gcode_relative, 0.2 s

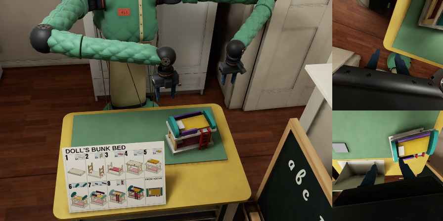R 770 39 325, 12 1 -99, -7 100 0, 60. L 632 417 231, 0 0 -100, 0 -100 0, 42. Base. Camera 1832 -283 1360, -67 21 -71, 26 97 4

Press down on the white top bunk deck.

T1 G91 G1 X-10.7 Y-32.9 Z19.7 A-0.1 B3.9 C0.1 S60.0
T2 G91 G1 X-0.2 Y0.3 Z0.0
